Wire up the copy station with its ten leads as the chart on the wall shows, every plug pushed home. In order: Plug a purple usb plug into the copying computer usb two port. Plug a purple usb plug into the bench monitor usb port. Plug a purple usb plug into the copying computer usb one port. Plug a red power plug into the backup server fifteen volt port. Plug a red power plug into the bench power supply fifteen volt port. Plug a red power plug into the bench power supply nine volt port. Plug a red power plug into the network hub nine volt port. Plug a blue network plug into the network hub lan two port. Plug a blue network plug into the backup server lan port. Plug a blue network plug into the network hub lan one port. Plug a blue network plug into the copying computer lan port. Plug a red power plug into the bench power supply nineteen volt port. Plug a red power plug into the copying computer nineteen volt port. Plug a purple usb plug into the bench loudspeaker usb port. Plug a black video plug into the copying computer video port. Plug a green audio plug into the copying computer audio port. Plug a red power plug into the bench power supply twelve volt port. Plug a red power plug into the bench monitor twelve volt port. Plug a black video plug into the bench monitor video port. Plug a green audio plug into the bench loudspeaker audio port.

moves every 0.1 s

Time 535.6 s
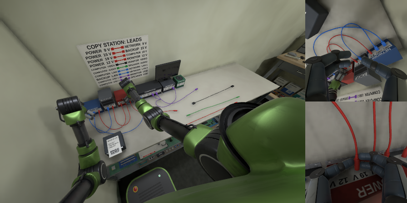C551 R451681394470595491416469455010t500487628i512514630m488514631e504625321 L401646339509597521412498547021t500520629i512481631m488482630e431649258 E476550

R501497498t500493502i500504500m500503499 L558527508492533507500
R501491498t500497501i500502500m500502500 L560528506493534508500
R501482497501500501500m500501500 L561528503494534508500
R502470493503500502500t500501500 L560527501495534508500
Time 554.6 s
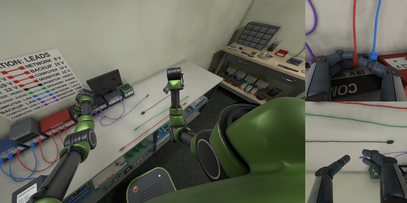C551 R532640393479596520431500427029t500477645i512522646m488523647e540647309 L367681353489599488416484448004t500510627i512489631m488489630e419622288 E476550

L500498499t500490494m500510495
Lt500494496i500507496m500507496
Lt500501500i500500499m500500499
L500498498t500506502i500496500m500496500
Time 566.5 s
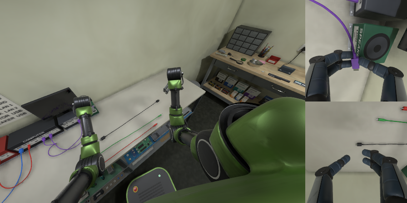C551 R532640393479596520431500427029t500477645i512522646m488523647e540647308 L381665366484596522436473572009t500512627i512486630m488486630e429645264 E476550

L515498468499465491500m500506498
L512500471501463490500t500494497i500505497m500507497
L510502474503462489500t500493496i500506497
L507502477505462489500
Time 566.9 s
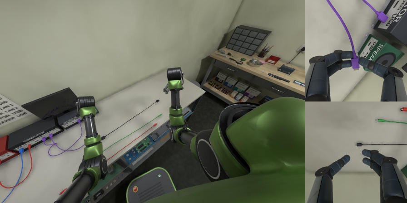C551 R532640393479596520431500427029t500477645i512522646m488523647e540647309 L385665357487598517411481541009t500513627i512486630m488486630e431647264 E476550

L506502479506461489500
L504501480507461490500t500493497
L503501482507462491500
L500502484507462493500
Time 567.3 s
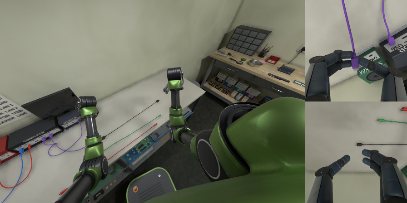C551 R532640393479596520431500427029t500477645i512522646m488523647e540647308 L386665351491598520400491499009t500512627i512486630m488486630e432647263 E476550

L497504486506462494500t500494498
L492508491503461495500t500493496m500508496
L488514496499462495500t500494497i500505498m500507497
L484524505492470495500t500496498m500506497
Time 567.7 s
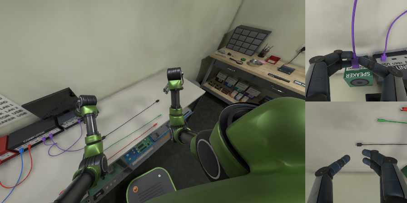C551 R532640393479596520431500427029t500477645i512522646m488523647e540647309 L385668348488597520410498457009t500512627i512486630m488486630e430645266 E476550

L482532513486481494500
L482533516484490493500t500495498
L484529515486496493500t500494497m500507497
L487521511491499495500t500493496i500506497
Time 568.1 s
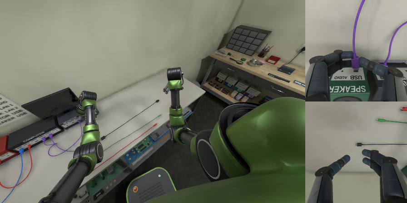C551 R532640393479596520431500427029t500477645i512522646m488523647e540647308 L380677351492600505418496443010t500513628i512486630m488486631e425634279 E476550

L490514508495500497500i500507497m500508496
hold
L498503502t500494498i500506498m500507497
Lt500495498i500504498m500506497
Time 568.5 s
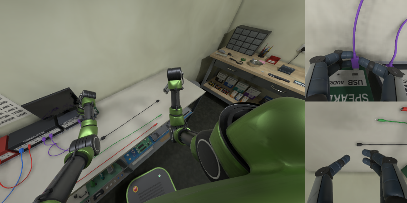C551 R532640393479596520431500427029t500477645i512522646m488523647e540647308 L377682354496600498418495442009t500512627i512487630m488486631e422629283 E476550

hold
L500499499
hold
L499499499502502500500
L498499500504505500500
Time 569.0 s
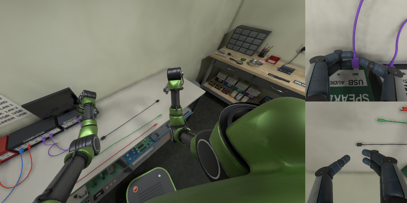C551 R532640393479596520431500427029t500477645i512522646m488523647e540647308 L377682354496600499418496443010t500513628i512486631m488486631e422629283 E476550

L497498501505508500500
L496498502506510500500
L496498503505508500500
L496499503
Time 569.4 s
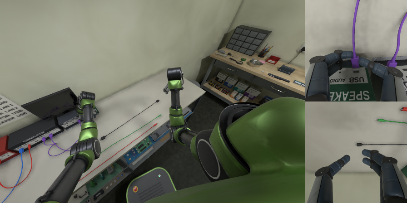C551 R532640393479596520431500427029t500477645i512522646m488523647e540647308 L376682355496600505413499451010t500513628i512486631m488486631e423632280 E476550

L496499503
L496499503
L496499503
L497499503
